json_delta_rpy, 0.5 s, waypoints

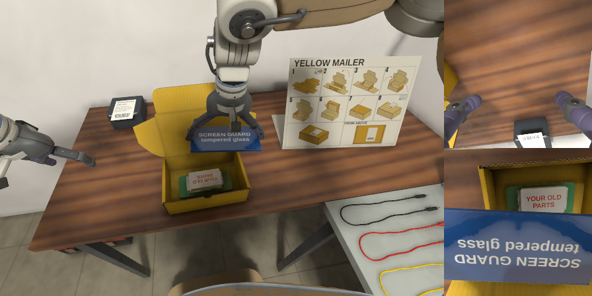R 422 -85 1048, 8 4 -100, 11 99 5, 126, tips 0 -91 136, 0 90 136. L 423 281 1039, 31 -9 -94, 24 97 -1, 80, tips 0 49 146, 0 -48 147. Base. Camera 96 -13 1405, 63 -12 -76, -19 -98 0

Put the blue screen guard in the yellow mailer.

{"right": {"position": {"x": -12.4, "y": 62.6, "z": -60.1}, "rotation": {"roll": -2.8, "pitch": -2.4, "yaw": 6.4}, "thumb": {"thumb_x": 0.0, "thumb_y": 17.2, "thumb_z": 8.5}, "index": {"index_x": 0.0, "index_y": -29.4, "index_z": 11.6}}, "left": {"position": {"x": -0.1, "y": -0.1, "z": -0.1}, "rotation": {"roll": 0.1, "pitch": -0.1, "yaw": -0.5}, "thumb": {"thumb_x": 0.0, "thumb_y": -0.6, "thumb_z": -0.2}, "index": {"index_x": 0.0, "index_y": -0.4, "index_z": 0.0}}, "base": {"forward": -0.2, "left": 0.3, "turn_left": 0.0}}
